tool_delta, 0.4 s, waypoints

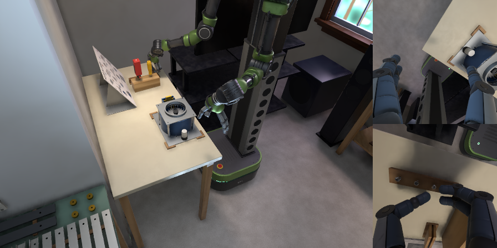R -231 1037 1585, 2 100 -2, 70 -3 -72, 14, tips 0 -16 129, 12 15 130, -12 15 130. L 129 828 830, 0 100 0, -81 -1 58, 126, tips 0 75 146, 12 -74 146, -12 -74 147. Base. Camera 1867, 0 71 70, 100 -1 0

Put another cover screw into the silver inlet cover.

R500499521497500500501t500500500i500500500m500499500 L500500500500500500499t500500500i500500500m500500500 B500500500
